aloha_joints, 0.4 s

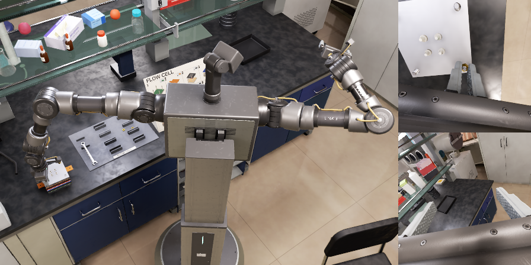R joints 62 113 -20 140 -62 -16 -28, 404 -540 644, 93 -22 -29, -28 -94 -18, 110. L joints 9 97 -111 80 12 16 -166, 8 757 87, 0 0 -100, -97 -23 0, 11. Torso joints 926. Base. Camera -1045 56 1710, 65 -1 -76, 3 -100 3
[0.152, 1.697, -1.934, 1.403, 0.216, 0.286, -2.889, 0.10, 1.074, 1.967, -0.343, 2.435, -1.082, -0.280, -0.493, 1.00, 0.926, 0.000, 0.000, 0.000]

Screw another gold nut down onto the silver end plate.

[0.179, 1.698, -1.952, 1.402, 0.205, 0.288, -2.594, 0.24, 1.073, 1.967, -0.342, 2.435, -1.082, -0.280, -0.493, 1.00, 0.926, 0.000, 0.000, 0.000]
